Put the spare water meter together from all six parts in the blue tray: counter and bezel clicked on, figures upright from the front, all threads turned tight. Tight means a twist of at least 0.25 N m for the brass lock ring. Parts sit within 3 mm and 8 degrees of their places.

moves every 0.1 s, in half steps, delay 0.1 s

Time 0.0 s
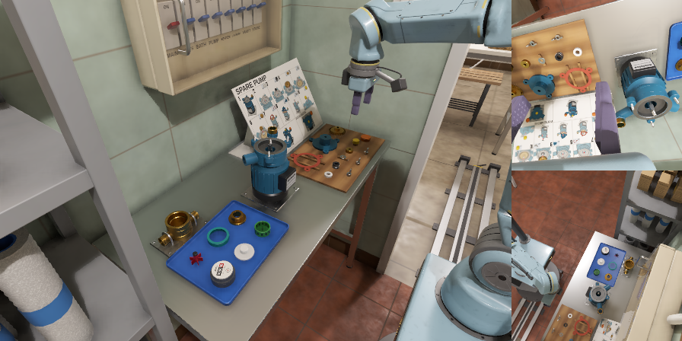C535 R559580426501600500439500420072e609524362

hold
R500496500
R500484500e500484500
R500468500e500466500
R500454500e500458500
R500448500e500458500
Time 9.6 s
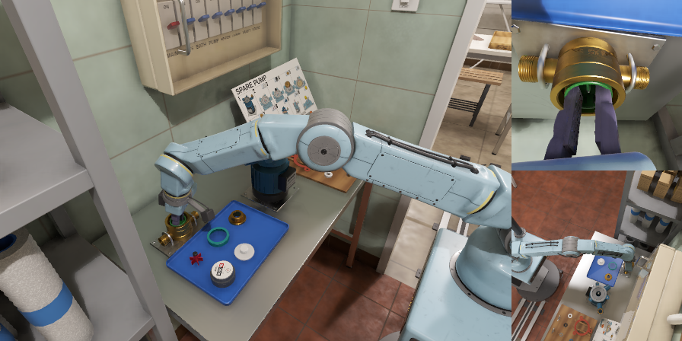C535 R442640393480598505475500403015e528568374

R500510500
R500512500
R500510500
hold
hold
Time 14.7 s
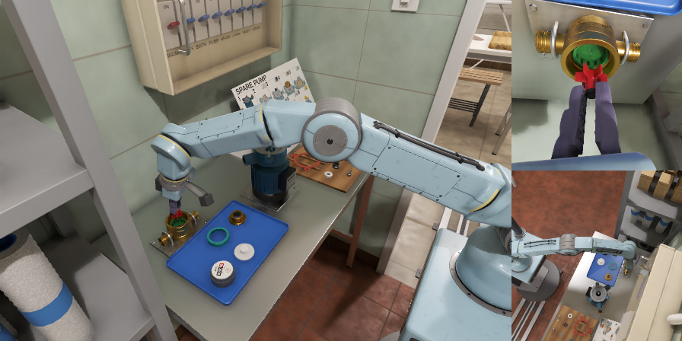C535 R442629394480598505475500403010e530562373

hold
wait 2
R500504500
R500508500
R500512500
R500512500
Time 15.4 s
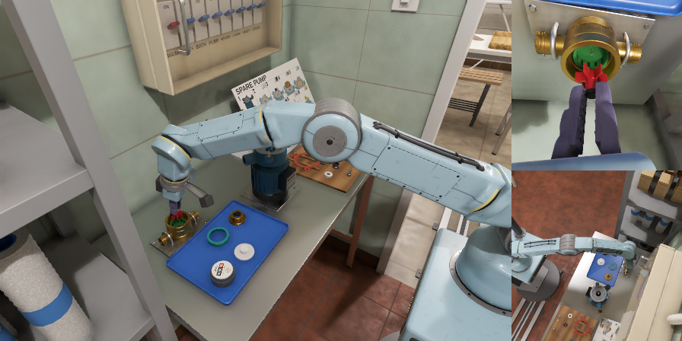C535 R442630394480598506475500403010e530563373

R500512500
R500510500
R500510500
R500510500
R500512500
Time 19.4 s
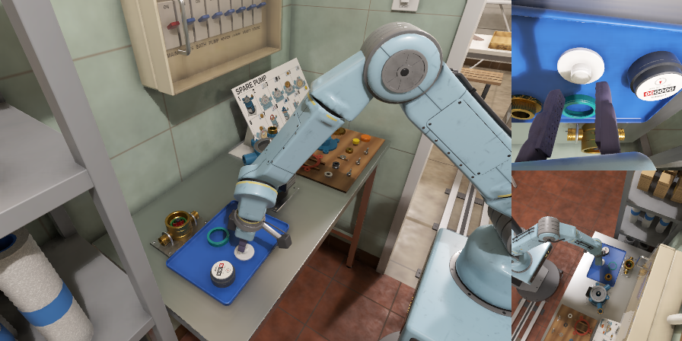C535 R486642373480598505475500403034e548530364

R500500500
R500514502
R501528504
R501530506
R501522504
R500512502
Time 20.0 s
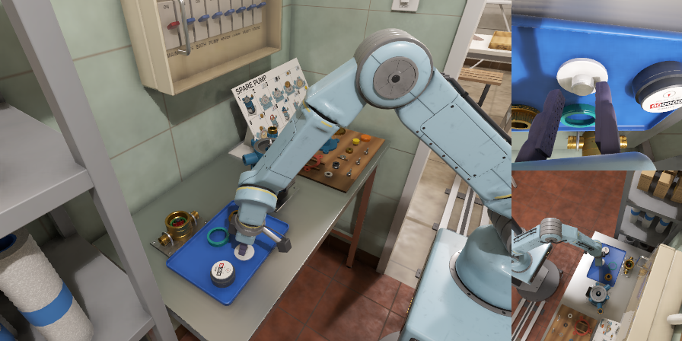C535 R486646373480598505475500403034e546533365

R500504500
hold
R500500500500500500466
hold
hold
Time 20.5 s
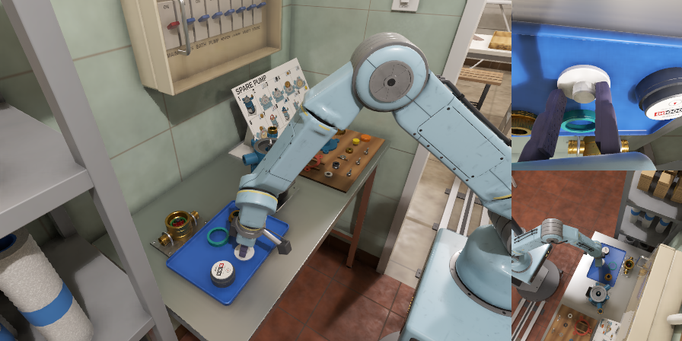C535 R486648373480598505475500403027e545534365

hold
hold
hold
R500492500
R500476500
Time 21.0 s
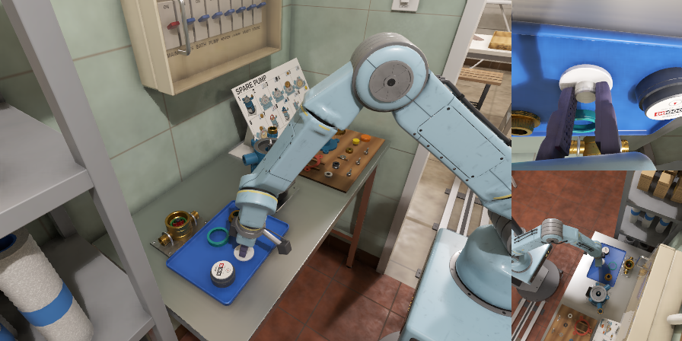C535 R486648373480598505475500403020e545534365

R494456501
R485440506e527474510
R464440514e516488517
R437458529e490516519
R414476538
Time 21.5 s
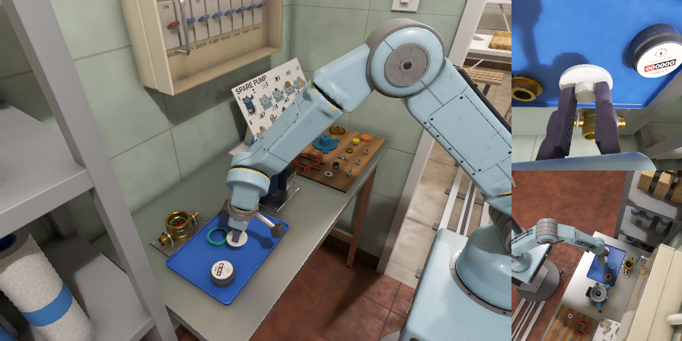C535 R480634376480598505475500403020e550529366

R407486540
R407486540
R411490539
R414494536
R420500535
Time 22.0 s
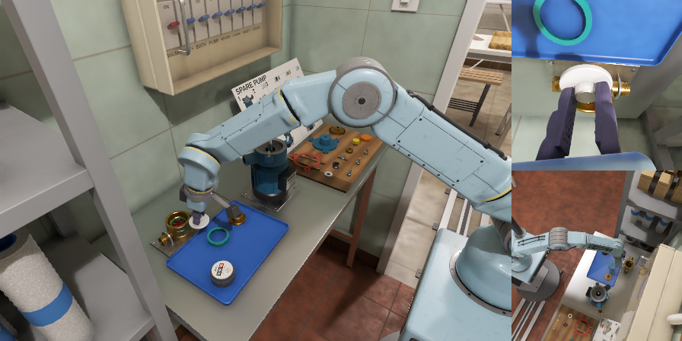C535 R455630387481598505475500403020e539544372

R433504528500498502500
R454506521
R472504513
R487502505
R496502501
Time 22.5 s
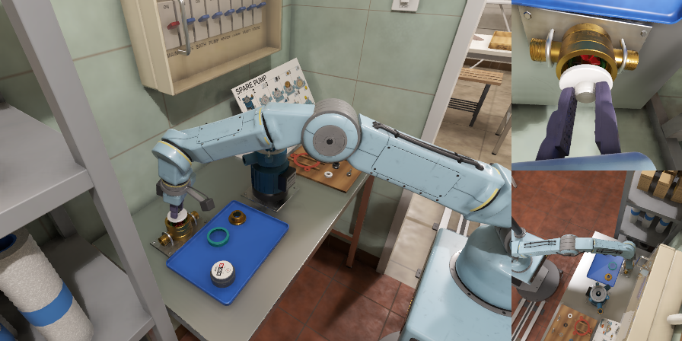C535 R442631393480598505476500403020e530563374

hold
hold
R500500500
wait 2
R500502500
R500506500
R498510500
R498512500
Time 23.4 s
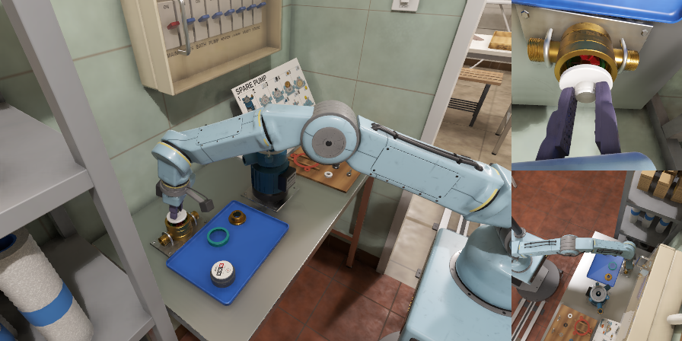C535 R442632392480598505476500403020e530564374

R500512500
R500512500
R500512500
R500512500
R500510500
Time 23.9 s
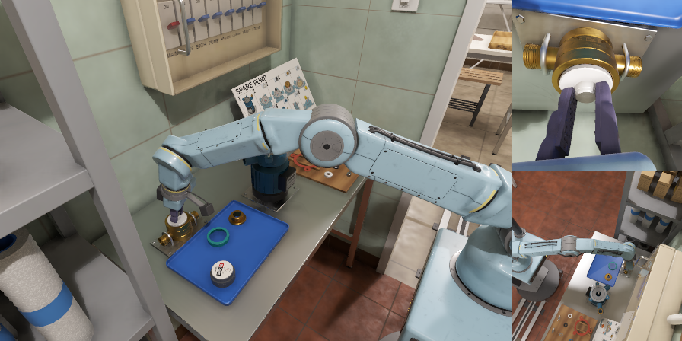C535 R442636393480598505476500403020e529566374

R500512500
R500512500
R500510500
hold
hold
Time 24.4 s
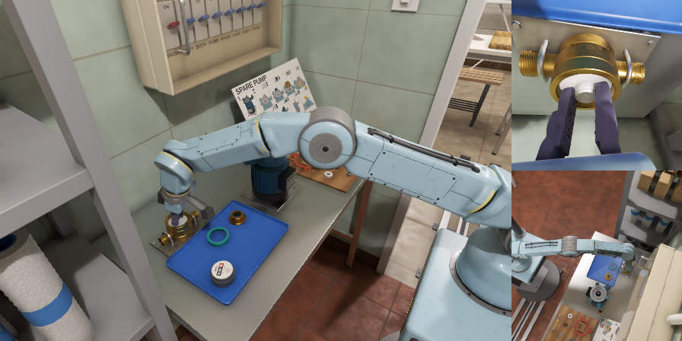C535 R442638393480598505476500403020e529567374

R500504500500500500510
R500502500500500500505
hold
R500496502
R500482498
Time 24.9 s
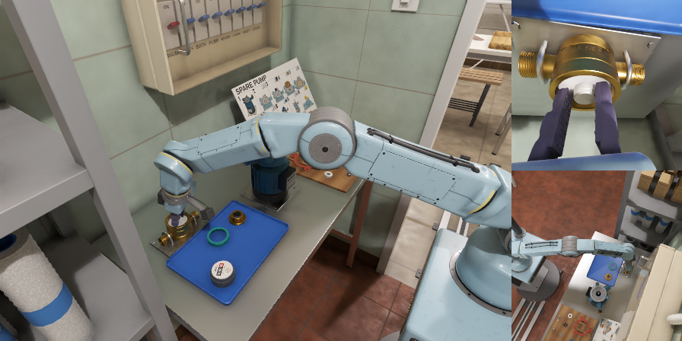C535 R442638393480598505476500403025e529567374

R502464500500502500500
R513458503500508502500
R526462506502516501523
R540478511503524503500
R549498515503532503500
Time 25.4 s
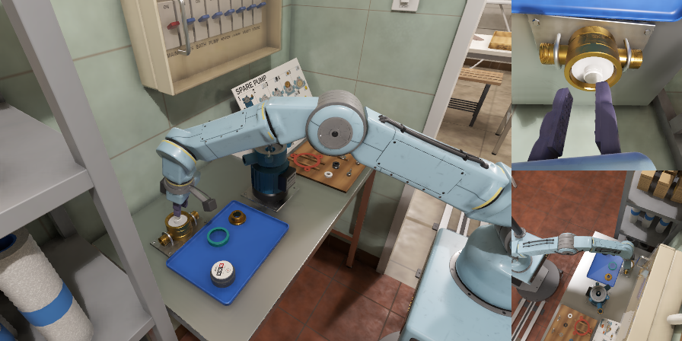C535 R445630393479597508467500406027e532559373

R555508518503534503500
R555508516503534505500
R555506516503536505500
R555508516503536503500
R553512516503534503500
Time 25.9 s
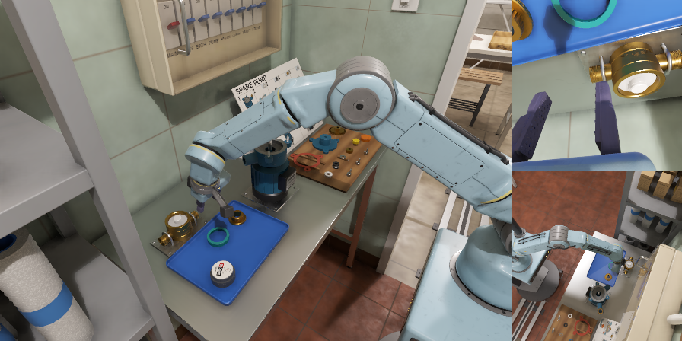C535 R460631398478596518438501421048e539544370

R553518516503532503500
R553526515503524503500
R550534513500512502500
R540534511500504500500
R525526509
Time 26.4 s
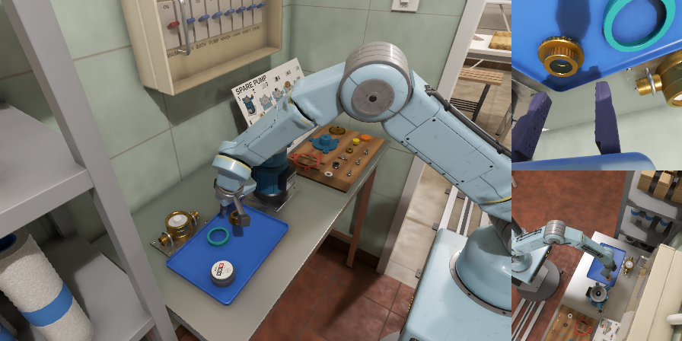C535 R474638402480595523423499436048e542538366

R511516502
hold
hold
hold
R502514501
R503526503
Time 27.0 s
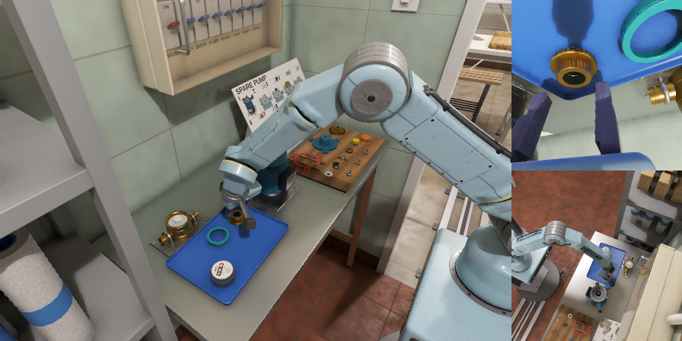C535 R477641402480595524423500436048e542538366

R503528503
R502522501500500500460
R502512500500500500460
R500504500500500500460
R500500500500500500463
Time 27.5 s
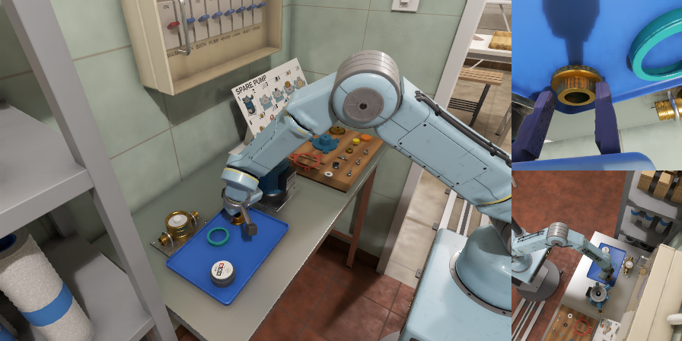C535 R477647403480595523423500436037e540541367

hold
hold
R500496500
R500484500500498500500
R498466499500492500500
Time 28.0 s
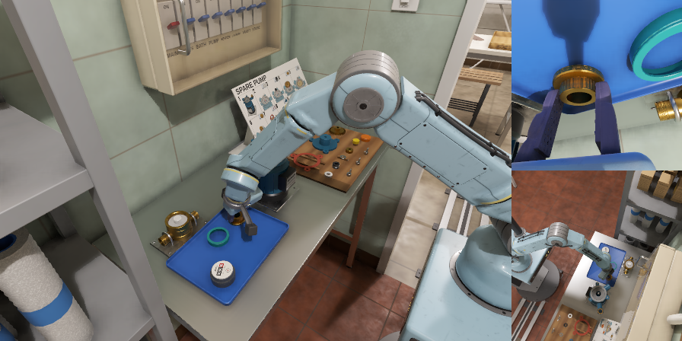C535 R477647403480595523423500436034e540541367

R493444497500484500500
R485432497500476500500
R472444492500452500500
R458466489500428500500
R452480487500420500500
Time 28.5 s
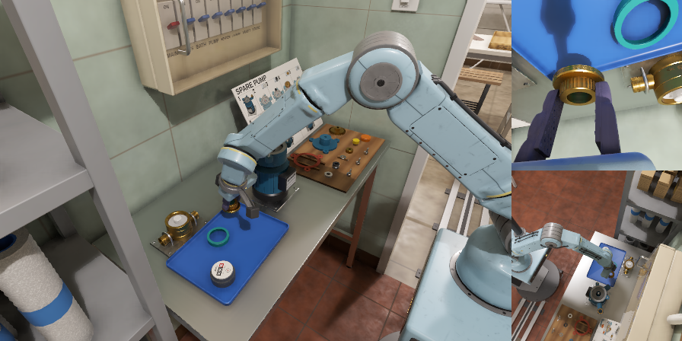C535 R474633402475595518440500420034e546535372

R447484484500418502500
R445486482500416502500
R447490484500416500500
R453494484500420500500
R460498485499422502500
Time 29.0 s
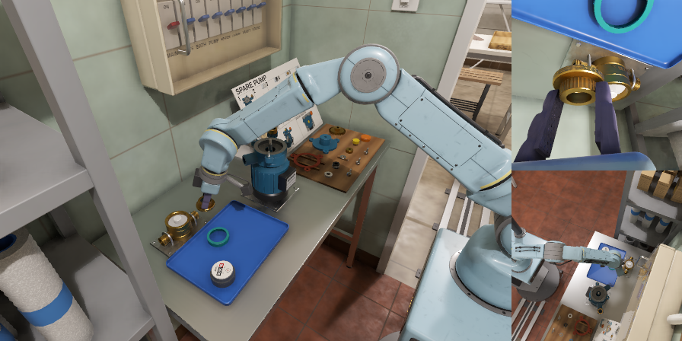C535 R460629398470595496514500401034e547544390

R464500488499422502500e477572534
R469502489500426502500e470574519
R471504490500430500500
R473504490500434500500
R477504491500446502500
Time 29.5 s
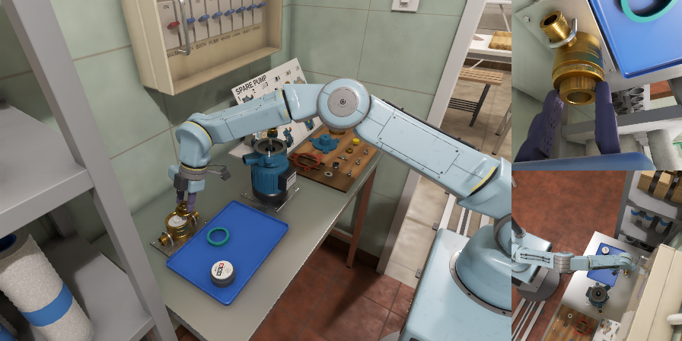C535 R450629394480595477575500434034e539563396

R486502493500464502500
R493502497500478500500
R496504499
hold
R500500500
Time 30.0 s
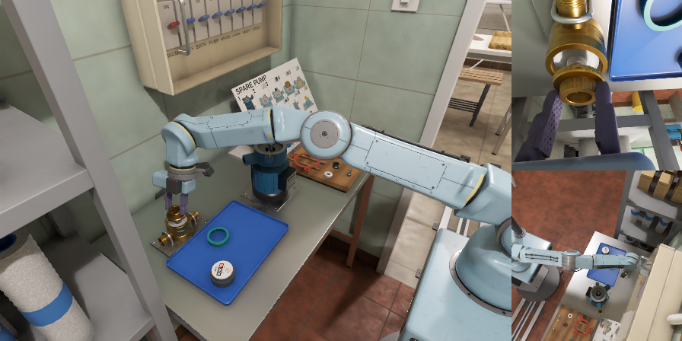C535 R446630393488595471592499460034e532576390

hold
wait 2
R500502500
R499506502
R499510502
R499512502
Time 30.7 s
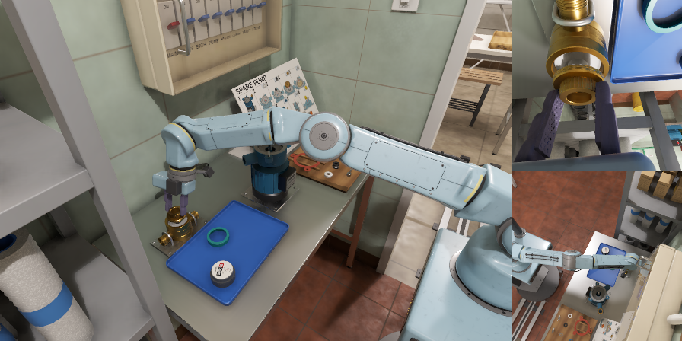C535 R446631393488595471591500459034e532576390

R500510502
R500510500
R500510500
R500510500
R500508500
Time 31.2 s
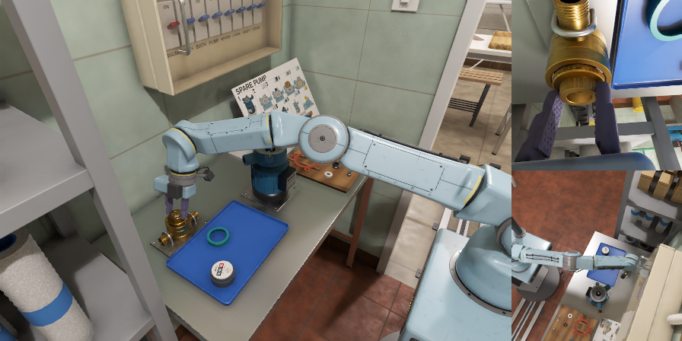C535 R446634393488595471591499460034e531578390

hold
R500498500
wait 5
R497500497502530501500e511460504
R496500493502558501500e518428498
R494502491500572502500e511424477
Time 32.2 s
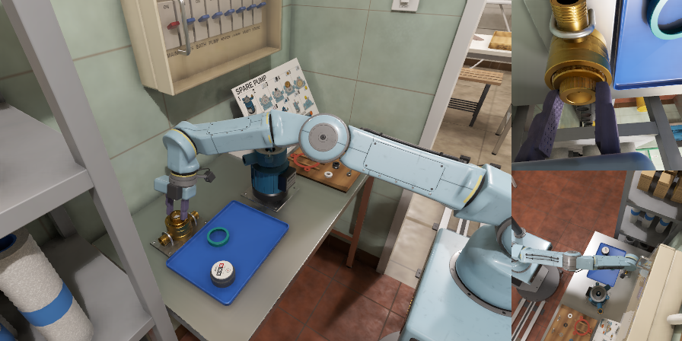C535 R446635393485595473587500452034e532575391

R492500492502580500500e505432458
R490500494502582500500e497448453
R489500496500582500500e496460448
R489500498500582500500e489474443
R489500498500584500500e486484440
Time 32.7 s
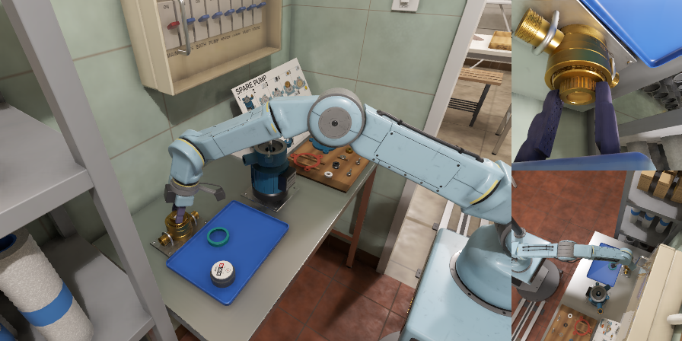C535 R444635391471595490532500405034e534559380

R490500500500586500500
R488500503500588498500
R489500505500594498500
R489500507500598500500
R492500508500594500500
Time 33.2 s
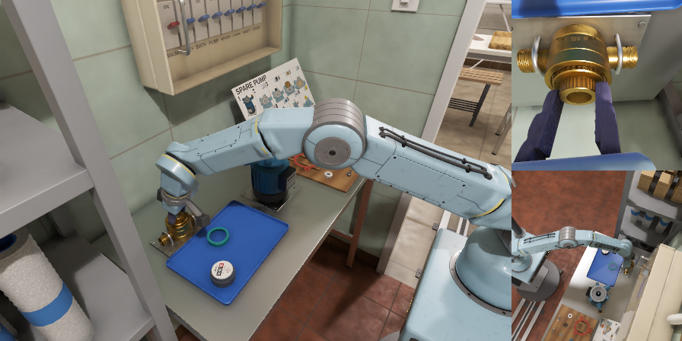C535 R440635391473595516451501413034e528561363

R496500509498586500500
R498500509498570500500
R501500504500542500500
hold
hold
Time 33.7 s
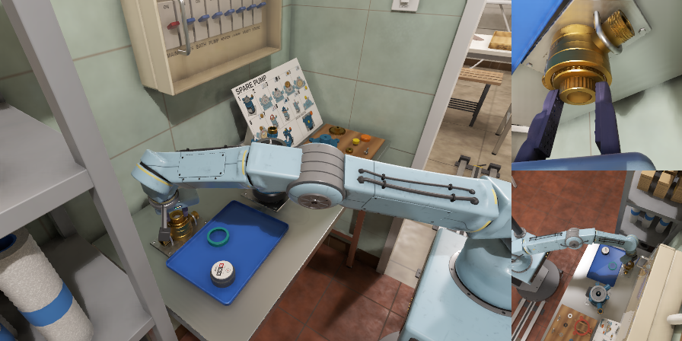C535 R438635394489595529407501464034e522578358

R503500497498494500514
R501500494498464500500
R499500488500430500500
R505498487500410500500
R511500487500400500500
